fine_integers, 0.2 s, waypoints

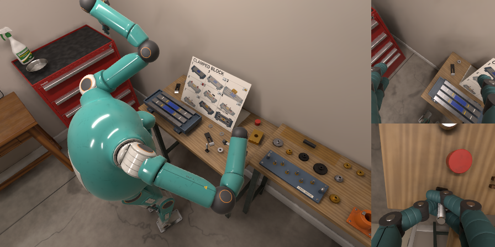R 439 -333 39, 1 0 -100, 95 31 1, 0, tips 0 -1 141, 12 -2 143, -12 -1 143. L 291 406 523, 46 37 -81, 70 -71 6, 126, tips 0 75 145, 12 -74 147, -12 -74 147. Base. Camera 5 -710 1066, 28 56 -78, 82 -56 -11
43914,-33308,3864,18367,25369,107,0,0,-117,14089,1152,-170,14286,-1151,-83,14333,29097,40632,52276,-26078,-10940,-8863,12610,0,7515,14544,1152,-7409,14653,-1151,-7409,14653,0,0,0

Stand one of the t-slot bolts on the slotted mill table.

43915,-33302,3971,18311,25409,109,0,0,2063,12478,1151,-1916,13152,-1151,-1902,13172,29097,40637,52272,-26078,-10941,-8863,12610,0,7516,14543,1151,-7410,14652,-1152,-7410,14652,-6,-11,0
